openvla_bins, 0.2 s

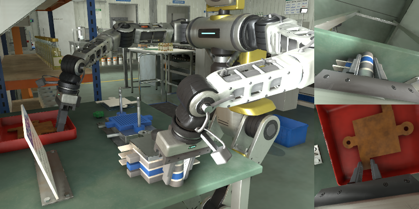R -324 73 879, -25 96 13, -46 -24 85, 23. L 41 156 583, -15 83 54, -88 14 -45, 34. Base. Camera 328, -1 -96 -27

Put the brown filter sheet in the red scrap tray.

128 128 128 128 128 128 97 128 128 128 128 128 128 54 128 128 128
